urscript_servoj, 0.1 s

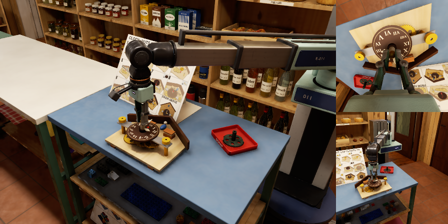R joints 33 97 195 195 0 -96 -19, 759 -460 125, 0 0 -100, -24 -97 0, 14. Torso joints 584. Base. Camera 1303 66 621, -67 -52 -53, -61 79 0
servoj([0.5760, 1.6867, 0.195, 0.195, -0.0008, -1.6840, -0.3360])
rq_move(218)
set_torso([0.584])
set_base([0.000, 0.000, 0.0000])

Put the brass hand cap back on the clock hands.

rq_move(181)
